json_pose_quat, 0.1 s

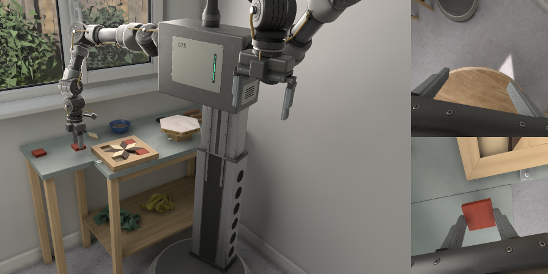R 191 -622 67, 0 -1 -100, 26 97 -1, 51. L 466 404 603, 0 0 -100, 0 100 0, 110. Base. Camera 1190 710 892, -77 -47 -43, -55 83 6
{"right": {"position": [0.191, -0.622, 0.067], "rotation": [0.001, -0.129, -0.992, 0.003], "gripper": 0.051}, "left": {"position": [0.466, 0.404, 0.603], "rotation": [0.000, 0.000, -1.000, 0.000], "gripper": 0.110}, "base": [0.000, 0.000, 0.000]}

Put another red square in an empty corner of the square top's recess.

{"right": {"position": [0.148, -0.587, 0.081], "rotation": [0.001, -0.138, -0.990, 0.003], "gripper": 0.041}}
